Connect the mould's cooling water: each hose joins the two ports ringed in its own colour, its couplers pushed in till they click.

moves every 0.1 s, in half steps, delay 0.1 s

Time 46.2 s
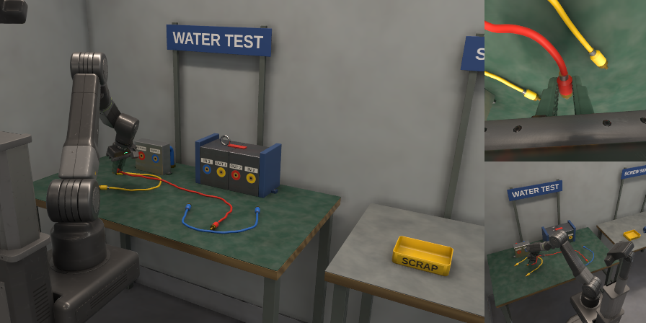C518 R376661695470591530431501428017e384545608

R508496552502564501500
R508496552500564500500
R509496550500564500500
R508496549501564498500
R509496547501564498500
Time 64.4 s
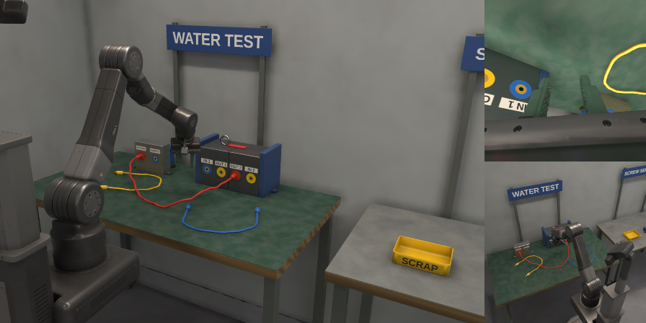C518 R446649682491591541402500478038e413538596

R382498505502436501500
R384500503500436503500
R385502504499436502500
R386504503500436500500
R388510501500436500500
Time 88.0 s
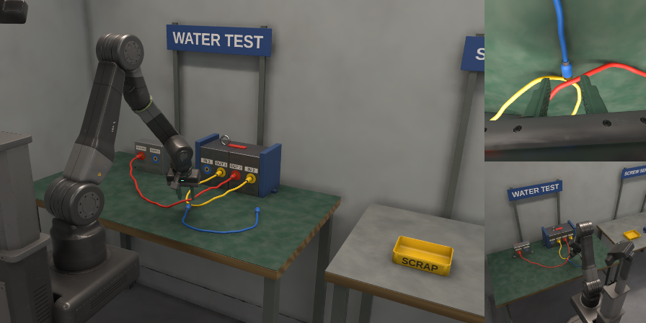C518 R456664632504591542400500510038e417529578

R496548505499494502500
R498552503
R499542502500498500500
R499530502
R499516512
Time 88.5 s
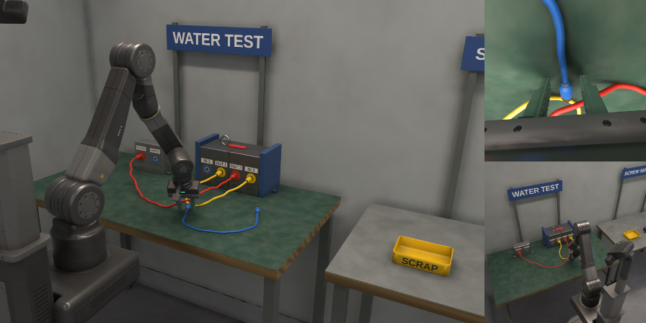C518 R455676634502591541400500506038e424535586

R500506523
R499500527
R500498526
R501498516
hold
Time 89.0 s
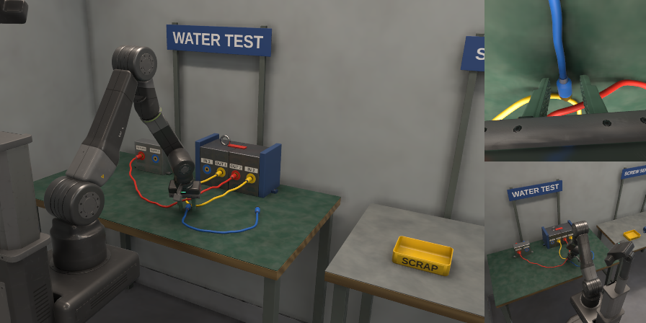C518 R455677640502591541400500506038e424538591

hold
R500498497501500498462
hold
R498498499
hold
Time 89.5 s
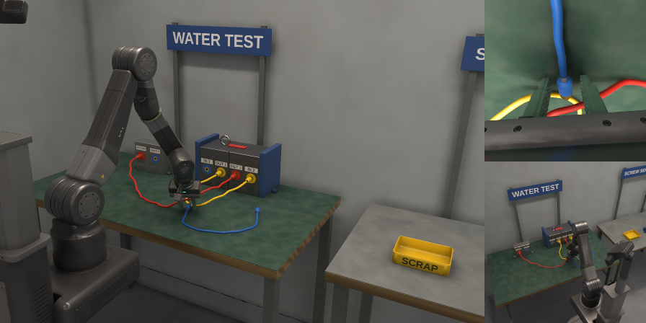C518 R456677640503591542400500506028e424538591

hold
hold
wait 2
R497490468
R495474441
R495442441
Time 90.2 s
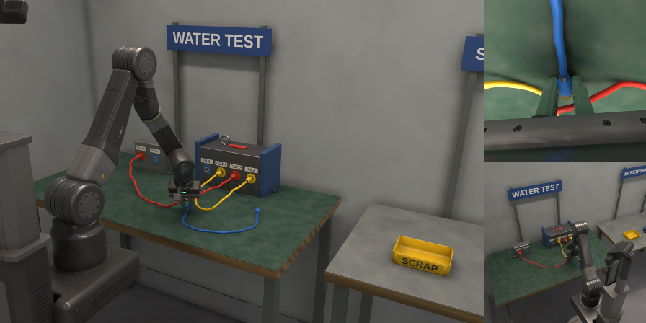C518 R455677638503591542400500506017e424537590

R497416468499500502500
R499416517499504502500
R502432565500510500500
R503458596500516500500
R505476608500522500500
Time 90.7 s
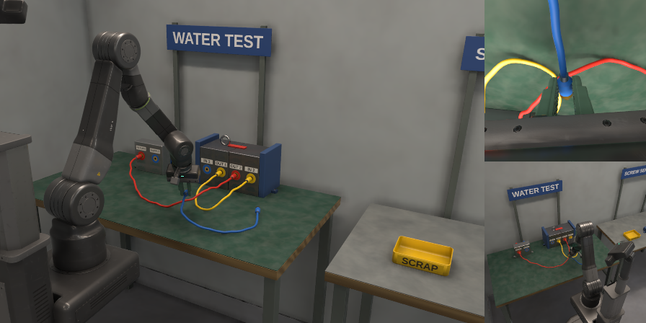C518 R455659636504591542400500510017e415528576

R505490611500530500500
R508494610501534498500
R509500609503534500500
R511504610502530501500
R515510608502524501500
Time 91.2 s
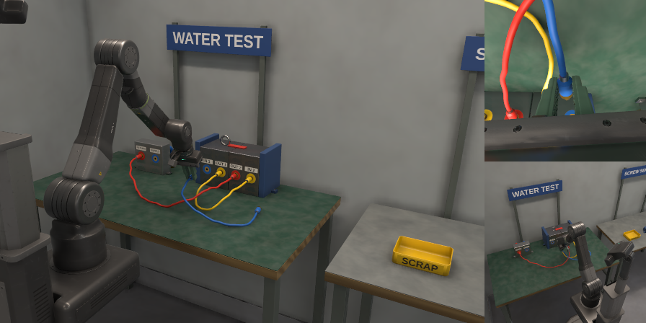C518 R457656665514591538406500535017e412535591

R518516600501516498500
R521520577501510498500
R518520552
R512512524
R505504506
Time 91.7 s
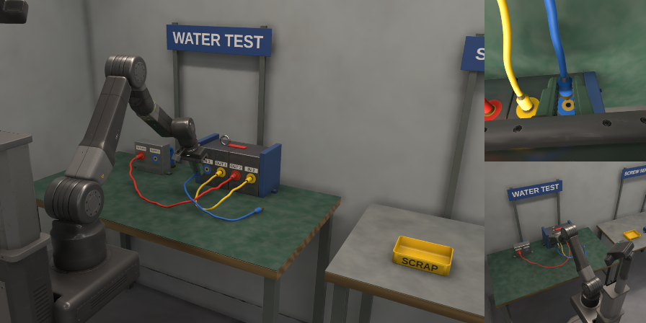C518 R462661689520591536412500547017e414547607

hold
R500498497
hold
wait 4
R505498506
R511496516
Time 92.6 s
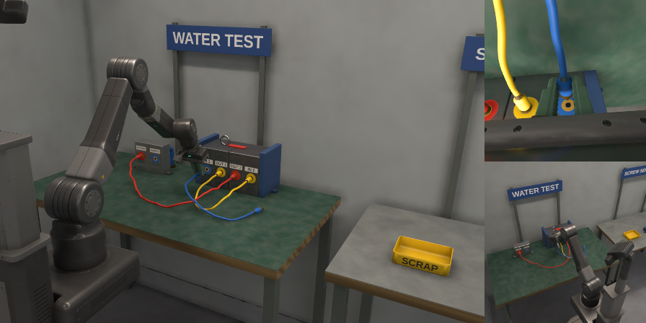C518 R463661690520591536412500547017e414548608

R511498519
R508498516
R507498513
R507498513
R508498516
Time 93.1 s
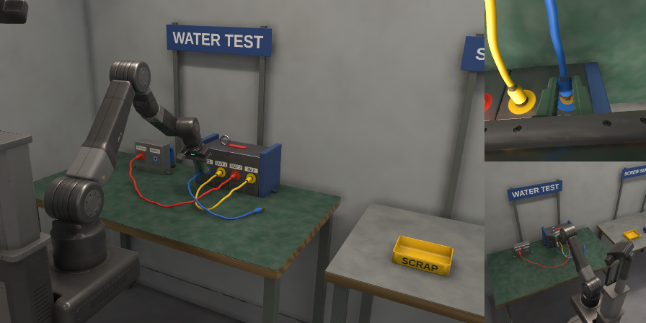C518 R465661695520591536412500547017e415551610

R513498523503500500500
R517498531
R520498533
R520498533
R518500532
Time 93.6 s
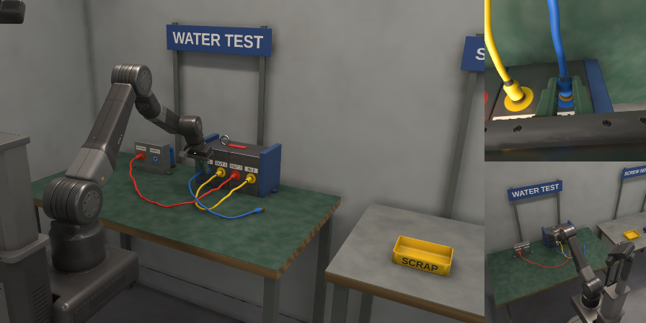C518 R466661698518592534412499547018e417554613

hold
hold
R505498509
R499498494
R497498490
hold
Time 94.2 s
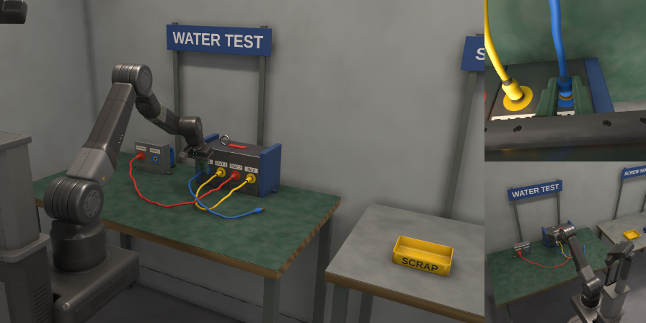C518 R466661698519591536412499547017e417553612

hold
R501498496500500500513
R501498498500500500521
hold
hold
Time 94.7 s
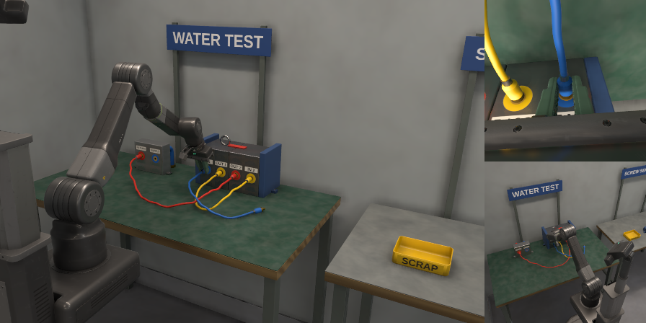C518 R466661698519591537412499547017e417553612

hold
hold
hold
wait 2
R500474487498500499500
R504452472500502497500
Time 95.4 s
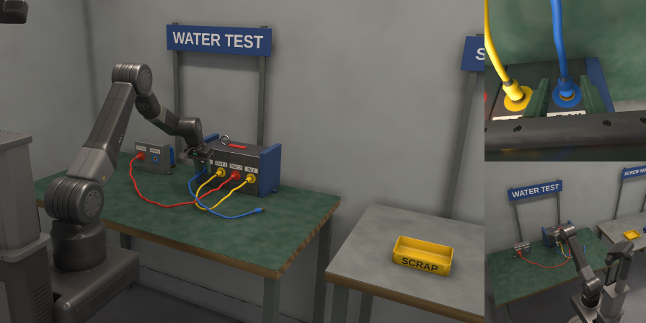C518 R467661697519591537412499547038e416553612

R522444449500504497500
R540456429500506500500
R555470419500510500500
R561484415500514500500
R562492417500518500500
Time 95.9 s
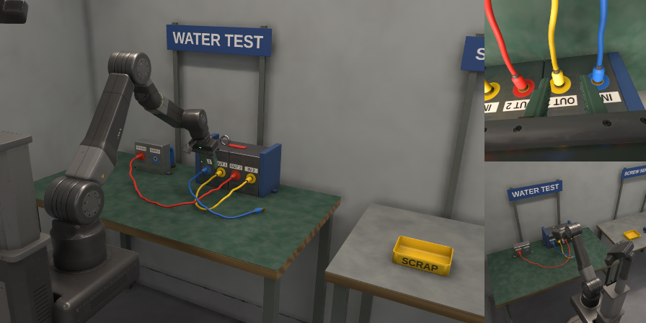C518 R476650681522591536415501552038e418543601

R564496418500522500500
R565498416500524500500
R565502416500524500500
R564506418498524499500
R565510419498524499500
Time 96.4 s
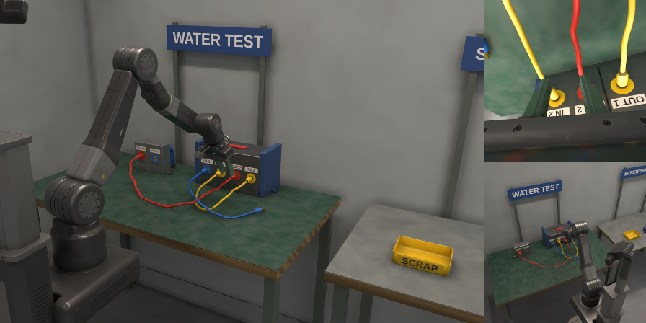C518 R493650659529591531427500568038e425539591

R563516419500524500500
R563526419500522500500
R559536424500518500500
R554544431500514500500
R540544445500510497500
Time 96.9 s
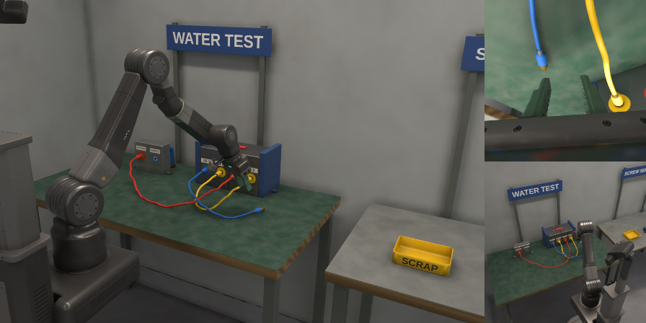C518 R510657639534591525441500581038e434540586

R528534461
R513518480
R503506492500500500500
hold
hold
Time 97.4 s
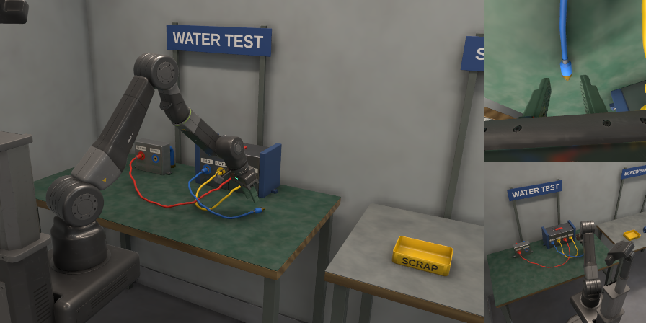C518 R516664632535591523444500583038e440543586

hold
hold
R497496500
hold
R497498500
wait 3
R505516504
